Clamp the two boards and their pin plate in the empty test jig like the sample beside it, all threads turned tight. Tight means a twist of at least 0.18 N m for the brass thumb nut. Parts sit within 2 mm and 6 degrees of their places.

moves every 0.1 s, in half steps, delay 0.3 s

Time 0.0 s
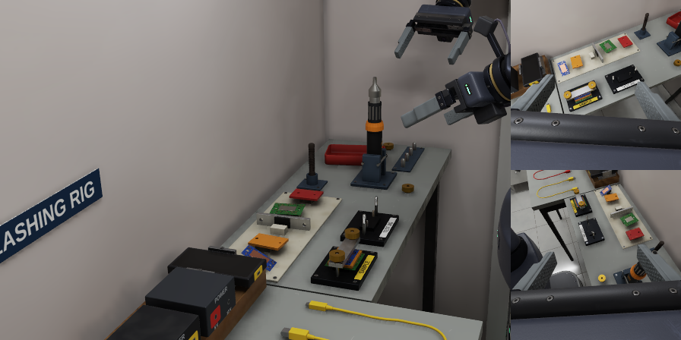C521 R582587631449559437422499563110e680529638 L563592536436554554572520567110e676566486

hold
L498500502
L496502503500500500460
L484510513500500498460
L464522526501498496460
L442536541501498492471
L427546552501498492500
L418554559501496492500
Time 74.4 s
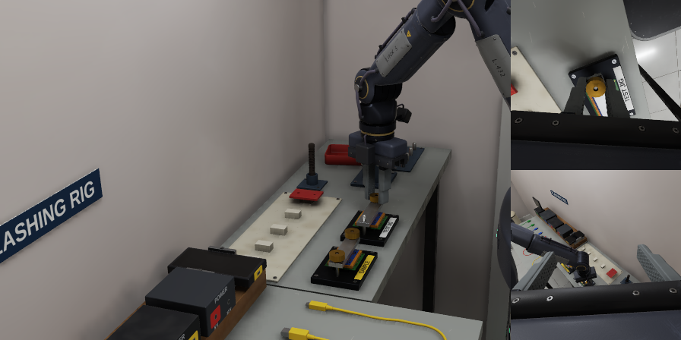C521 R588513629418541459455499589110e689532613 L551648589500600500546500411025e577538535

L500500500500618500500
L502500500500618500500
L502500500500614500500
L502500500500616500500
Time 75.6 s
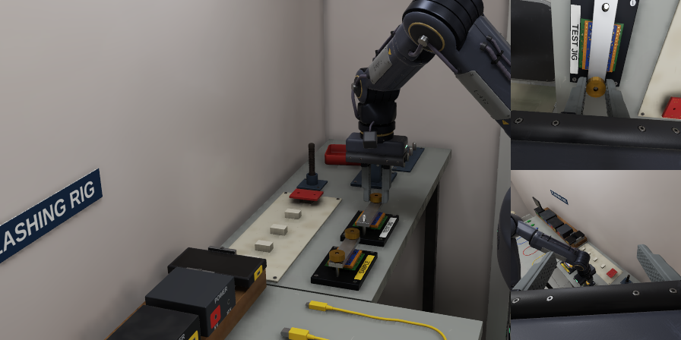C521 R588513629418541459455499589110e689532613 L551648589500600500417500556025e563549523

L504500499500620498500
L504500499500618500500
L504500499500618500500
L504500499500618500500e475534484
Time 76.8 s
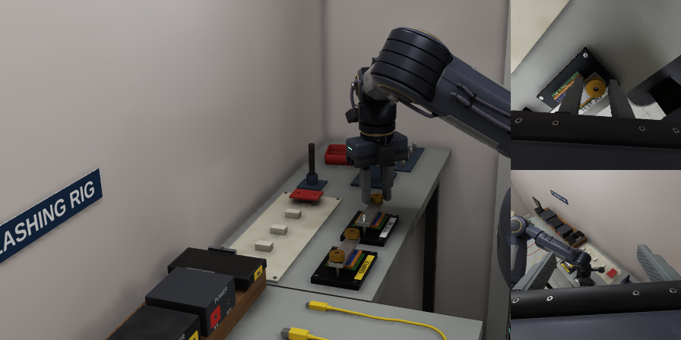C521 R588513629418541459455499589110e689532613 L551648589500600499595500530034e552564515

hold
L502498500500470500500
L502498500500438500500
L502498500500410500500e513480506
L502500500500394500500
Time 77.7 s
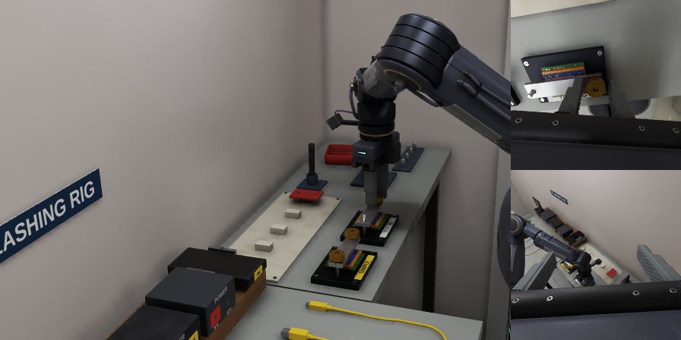C521 R588513629418541459455499589110e689532613 L551648589501600500541500591034e556558518

L502498500500384500500
L502498500500384500500
L502498500500382500500
L502498500500384500500
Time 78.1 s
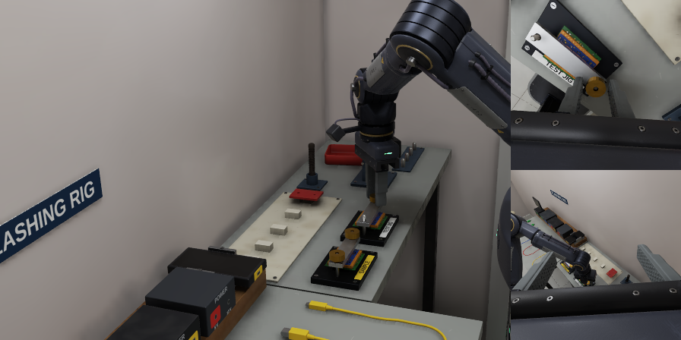C521 R588513629418541459455499589110e689531613 L551648589501600500455500590034e561552521

L502498500500384500500
L502498500500384500500
L500498500500382500500e519484515
L500498500500382500500
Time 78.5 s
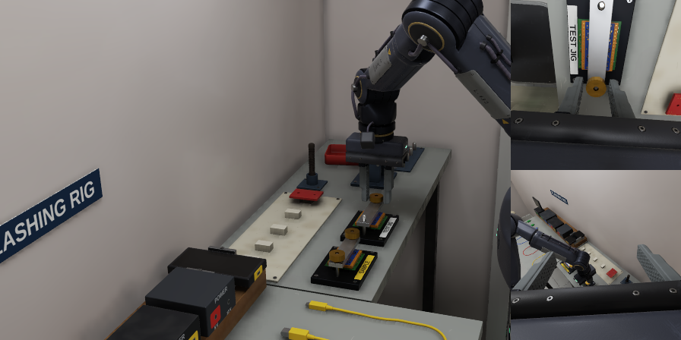C521 R588513629418541459455499589110e689531613 L551648589500600501403500522034e566546525

L502500500500382500500
L502500500500382500500
L502498500500382500500
L502498498500384500500
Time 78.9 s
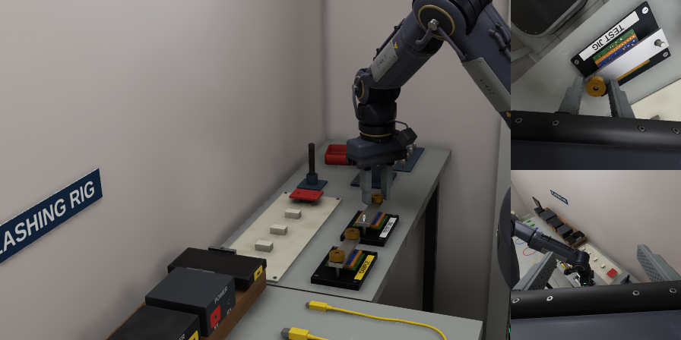C521 R588513629418541459455499589110e689532613 L551648589500600501421500439034e570543529

L502498498500382500500e517488518
L502498500500384500500
L500498500500384500500
L502498500500384500500
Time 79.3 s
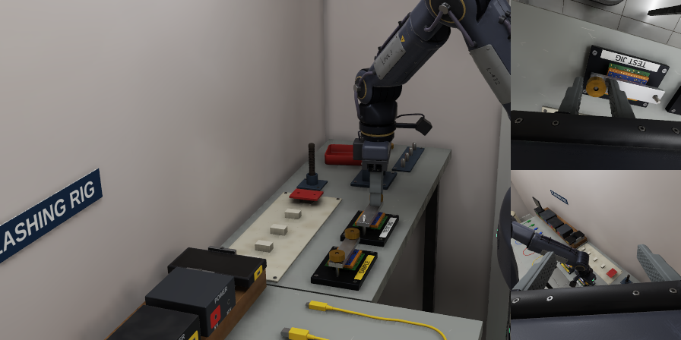C521 R588513629418541459455499589110e689532613 L551648589500600500499500400034e575539533

L502500500500384500500
L502500498500382500500
L500498498500384500500e517494520
L502498500500386500483
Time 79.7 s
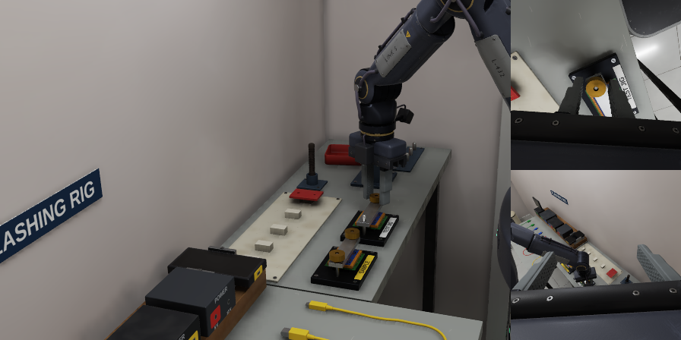C521 R588513629418541459455499589110e689531613 L551648589500600500576500435034e579537538

L502500500500402500500
L502500500500426500500
L502498500500458500500
hold
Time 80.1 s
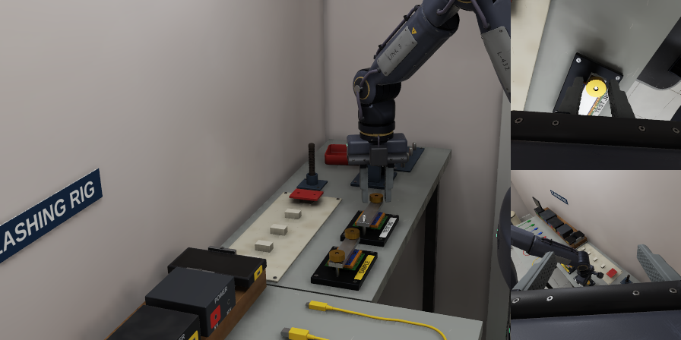C521 R588513629418541459455499589110e689532613 L551648589500600500599500512033e584535543

hold
L502498500500500500500
hold
hold
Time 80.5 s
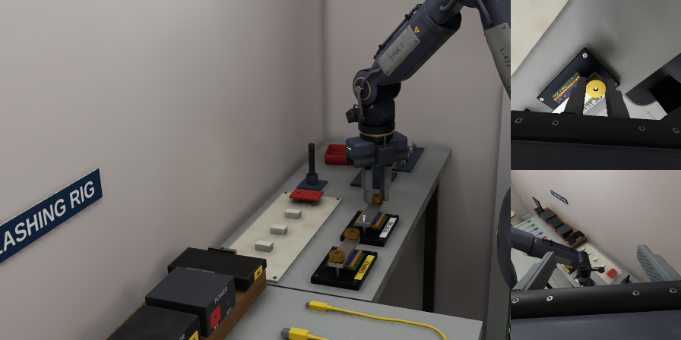C521 R588513629418541459455499589110e689532613 L551648589500600500595500530025e585535544

L502498500500530500500
L502498500500562500500
L502498500500590500500
L502498500500608500500e478508473
L502498500500618500500
L502498500500618500500
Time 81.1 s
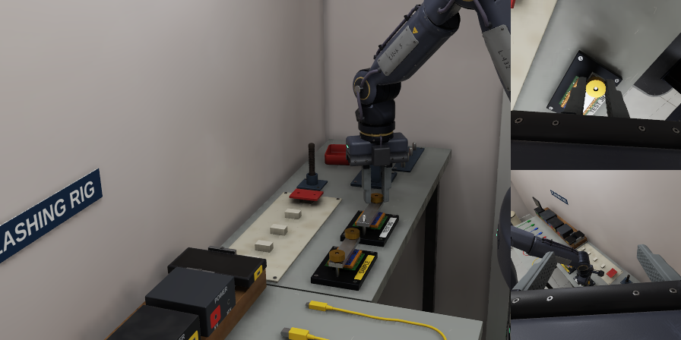C521 R588513629418541459455499589110e689532613 L551648589500600499600500491025e583536542

L502498500500616500500
L502498500500614500500
L502498500500618500500
L502498500500618500500
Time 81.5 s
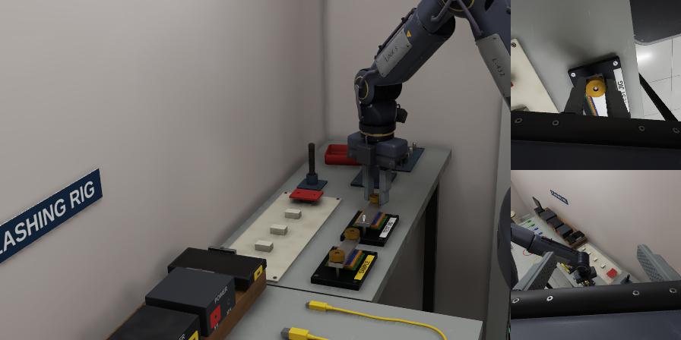C521 R588513629418541459455499589110e689532613 L551648589499600499556500417025e578538537

L502498500500616500500e476516473
L502498500500618500500
L502498500500620500500
L502498500500618500500
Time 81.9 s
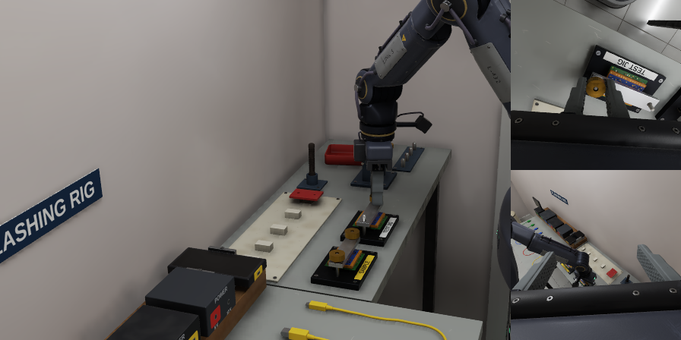C521 R588513629418541459455499589110e689532613 L551648589499600500472500404025e573540532

L502498500500618498500
L502498500500618498500
L502498500500616500500
L502498500500618500500e475522480
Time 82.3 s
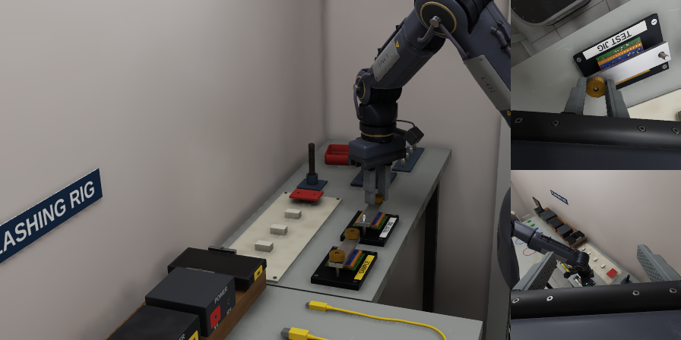C521 R588513629418541459455499589110e689532613 L551648589500600500407500462025e569544527

L502498500500616500500
L502498500500616500500
L502498500500616500490
L502498500500620500500
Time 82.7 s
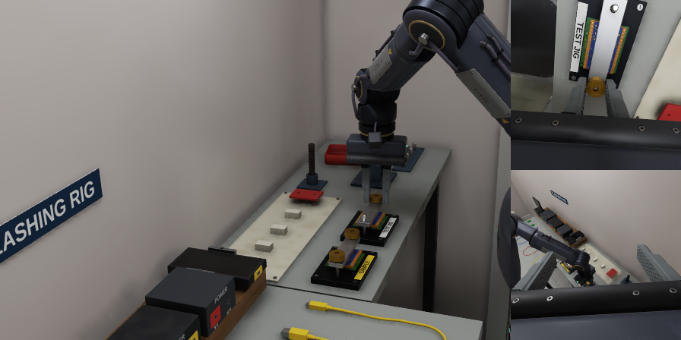C521 R588513629418541459455499589110e689531613 L551648589500600500412500548025e564548523

L502498500500620500500e475532482
L502498500500616498500
L502498500500618498500
L502498500500618500500
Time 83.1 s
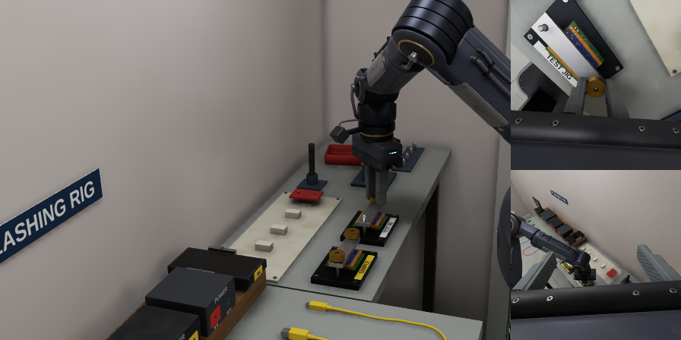C521 R588513629418541459455499589110e689532613 L551648589500600500481500598025e559554520

L502498500500616500500
L502498500500616500510e477534485
L502498500500600500509
L502498500500576500500
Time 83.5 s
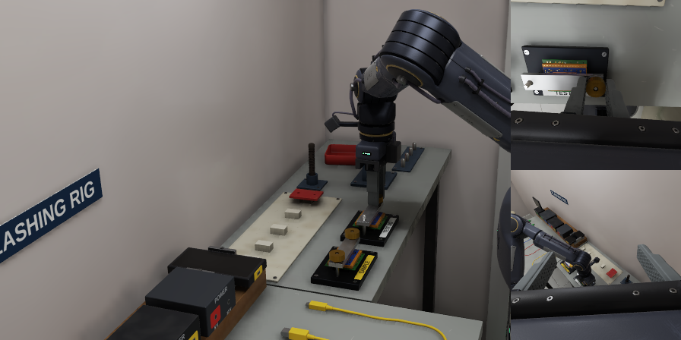C521 R588513629418541459455499589110e689532613 L551648589501600499564500577025e555560517

L502498500500540500500
L502498500500512500500
hold
hold
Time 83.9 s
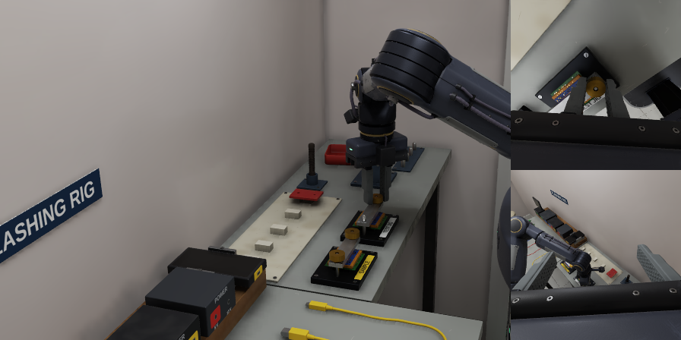C521 R588513629418541459455499589110e689532613 L551648589500600499595500531034e552565515

hold
hold
hold
hold
hold
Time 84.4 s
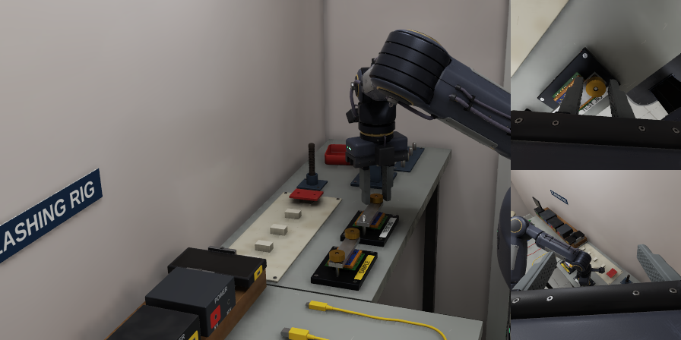C521 R588513629418541459455499589110e689532613 L551648589500600499595500530034e552565515

hold
hold
hold
hold
hold
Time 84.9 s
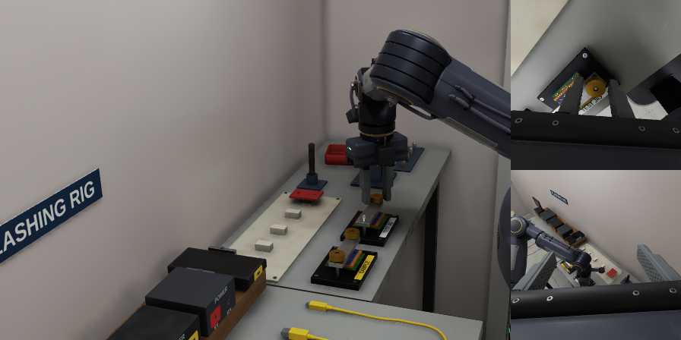C521 R588513629418541459455499589110e689532613 L551648589500600499595500530034e552565515

hold
hold
hold
L502494500
L502484500
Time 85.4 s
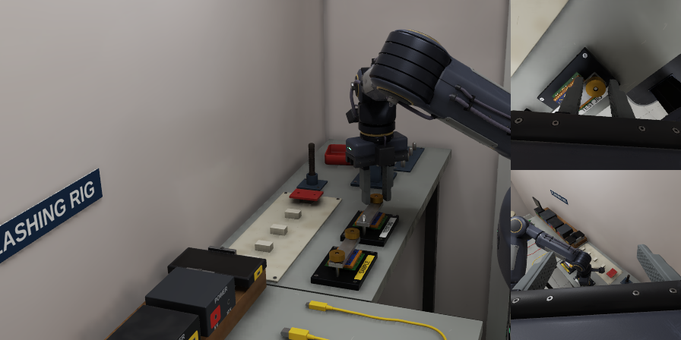C521 R588513629418541459455499589110e689532613 L551648589500600499595500530034e552565515

L504474501502500500500
L510468513504500501500
L518464527507500503500
L533464554513500504500
L545464578519498507500
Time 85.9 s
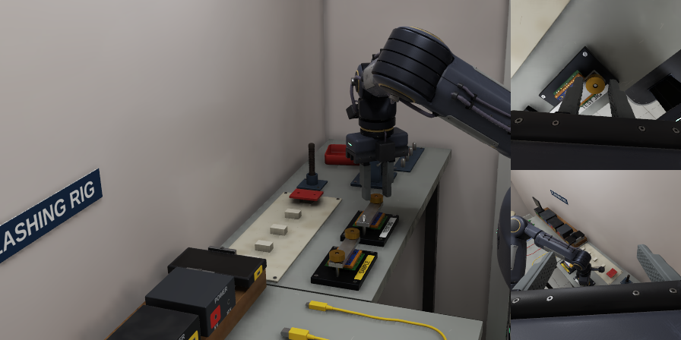C521 R588513629418541459455499589110e689532613 L552645589500600500595500530034e553563515

L555464595524498508500
L558464598526498508506e498492555
L558470600526498508500
L557476604528498508500
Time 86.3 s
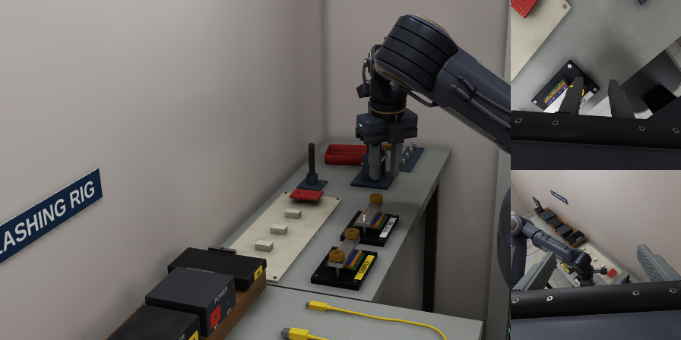C521 R588513629418541459455499589110e689532613 L559637603496599511595501531034e555559523

L555488607530498510500
L551498609530498511500
L548504610530498511500e512504587
L542506611530496510500e514512589
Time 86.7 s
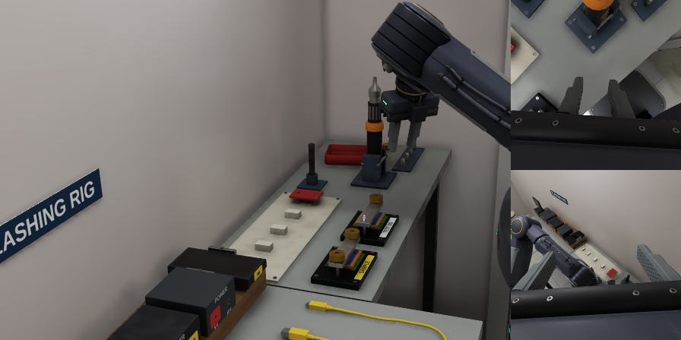C521 R588513629418541459455499589110e689531613 L572631625490595530595500532038e555557537

L526510613526496508500e514520591
L508512614522498509500e514530589
L491516613517498507500e511538583
L483518612513498506500e513544581
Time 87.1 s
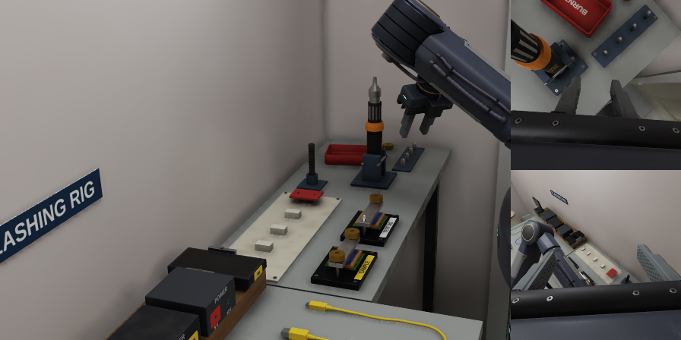C521 R588513629418541459455499589110e689532613 L582632650482585549594500535040e559559557

L479518615513498504500e516548578
L479518609513498504500e520550574
L478522594511498506500e520550566
L483526575509498505500
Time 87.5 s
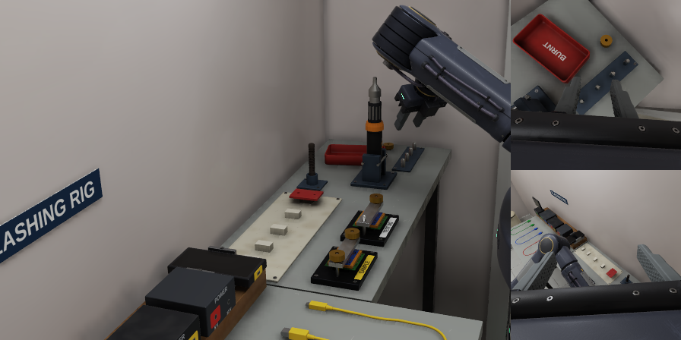C521 R588513629418541459455499589110e689532613 L580636675478579558593500536040e562568575

L487532547
L491536520502500502500
L495534505502500502500
L498528498
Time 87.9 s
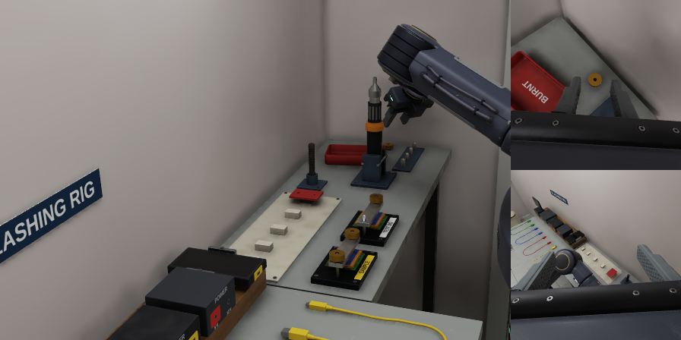C521 R588513629418541459455499589110e689532613 L577642694475574563593499537040e566578587

L499516496
L497508496
hold
hold
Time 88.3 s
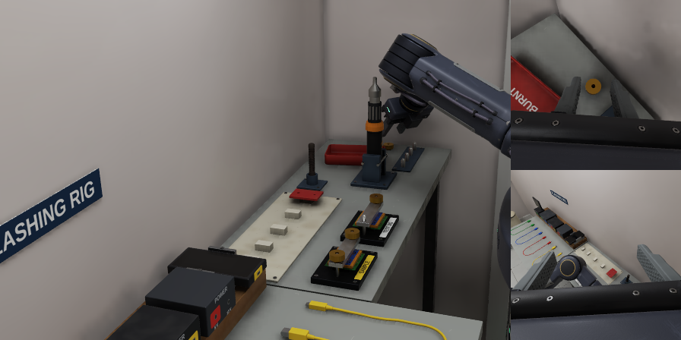C521 R588513629418541459455499589110e689532613 L577649696475573563593500537040e566581589

hold
L502500500
L500506502
L497516507
L495524509
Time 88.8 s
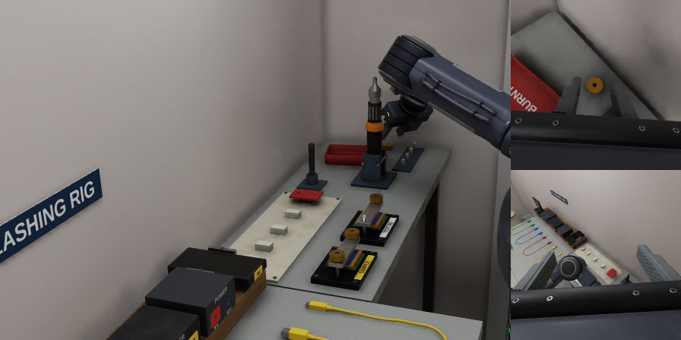C521 R588513629418541459455499589110e689532613 L576650696475573563593500537040e566581589

L495526509
L497522507e500522510
L499516504e499518508
L498506502e499510504
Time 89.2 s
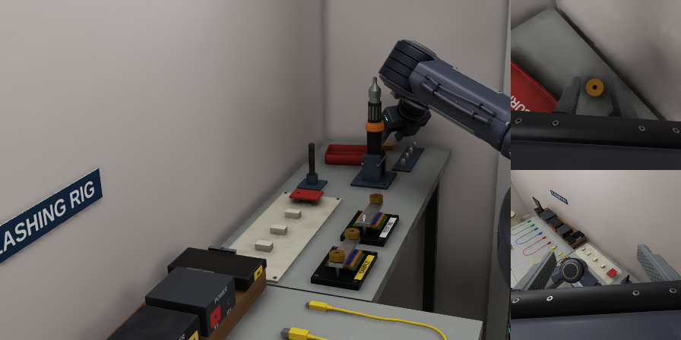C521 R588513629418541459455499589110e689532613 L575654698475573563593500537040e567584591

L500500500
hold
hold
L502498498500500500477
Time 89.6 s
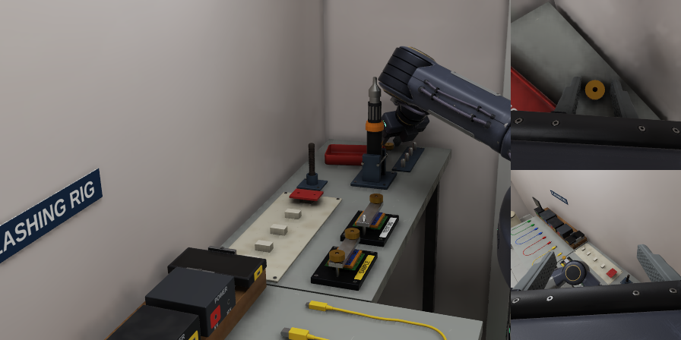C521 R588513629418541459455499589110e689531613 L575657699475573563593500537040e567587592

hold
hold
hold
hold
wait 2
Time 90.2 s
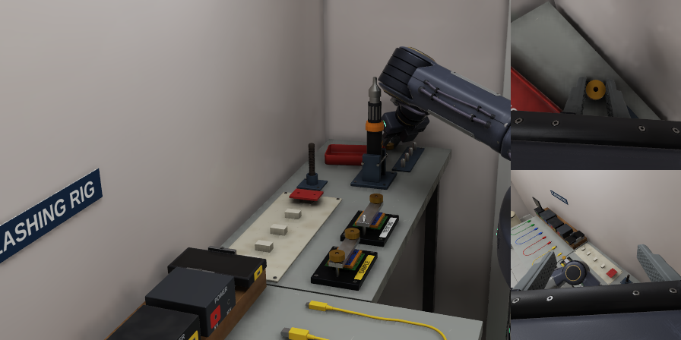C521 R588513629418541459455499589110e689531613 L575657699475573563593500537025e567587592

hold
L500492498
L500484498
L502466498
L501448496
L502436486500498502500
L504430473500494502500e498458474
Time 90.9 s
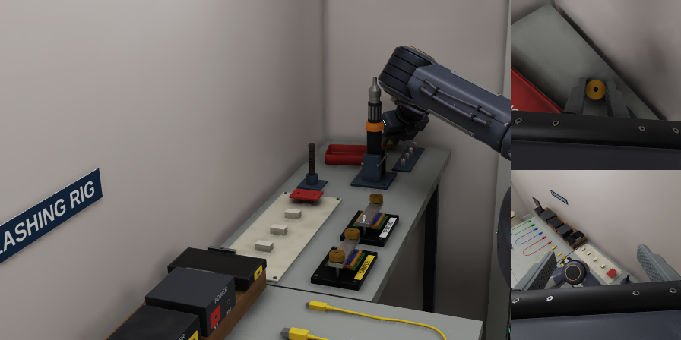C521 R588513629418541459455499589110e689531613 L575655699475573563593500537025e567585591

L509446444500488500500e492452463
L513464415500482498500e491444453
L516480392500478500500e494440448
L518492380500474500500e498444448
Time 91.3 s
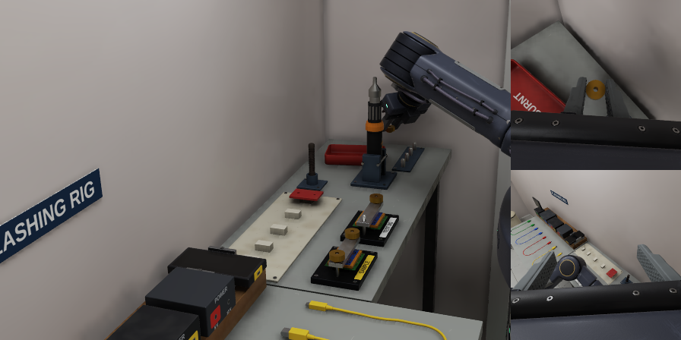C521 R589513629418541459455499589110e689532613 L576642695472573563592500540025e566575586

L517496374500472500500e502446449
L513496375498468500500e507452454
L497496375498454500500e513458464
L480498374498440500500e516464471
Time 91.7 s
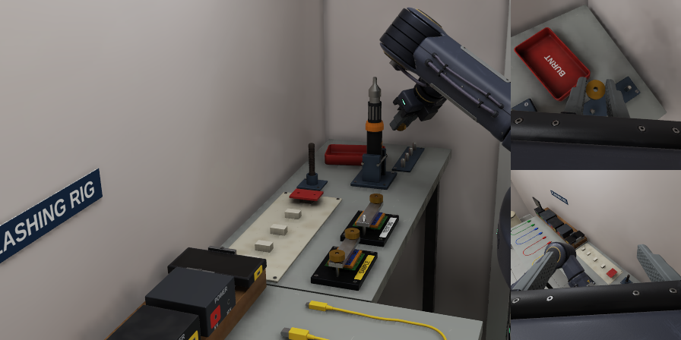C521 R588513629418541459455499589110e689532613 L579638671462573557583500555025e565563574

L464498370498428500500e517470479
L451500370498420500500e514476484
L449500370500416500500e508482485
L451498370500414500500e501486480
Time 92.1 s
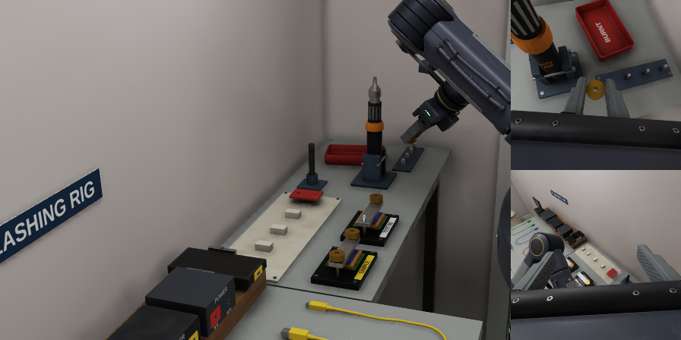C521 R588513629418541459455499589110e689532614 L577637644444573540558500582025e568555567

L450500372498420500500e493490469
L448502376498428500500e487492457
L446504375500436500500e483492444
L445506379500444500500
